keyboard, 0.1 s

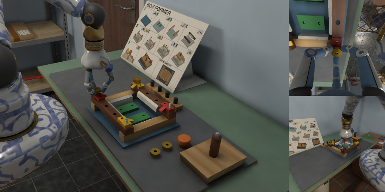R -147 509 897, -1 100 0, -99 -1 -11, 26, tips 0 -21 146, 18 10 146, -20 9 147. Base. Camera 609, 2 51 86, 100 -3 0

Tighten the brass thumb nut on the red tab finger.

> a1 s1 q12 z2 thumb 0 -2 0 index 1 1 -1
